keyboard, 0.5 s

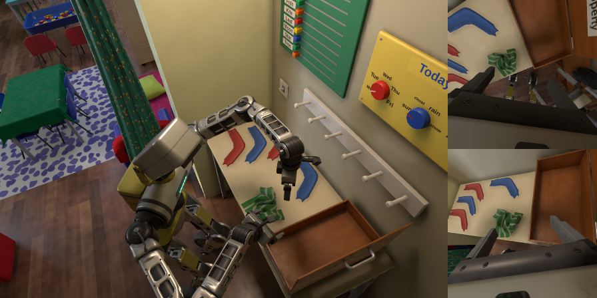R 52 1013 481, 47 71 53, 63 15 -76, 110. L 133 892 575, 0 100 0, -25 0 -97, 110. Base. Camera 1284, -9 75 65, 99 12 0

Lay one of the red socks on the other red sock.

L> a1 B 49 6 14.1
